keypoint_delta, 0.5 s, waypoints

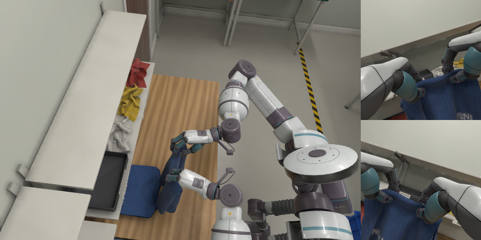R 57 1039 568, -60 76 -25, -79 -60 8, 2, tips 23 48 151, 30 70 153, 6 71 153. L 45 1041 457, -54 76 36, 80 60 -7, 2, tips 22 -49 152, 29 -71 154, 6 -70 154. Base. Camera 2194, 5 81 58, 100 -7 0

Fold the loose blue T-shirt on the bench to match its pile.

R480554501471478503482480502t502519493i499488495m500494497 L480555501472478504482480504t501481493i500514494m500507496 B500500500
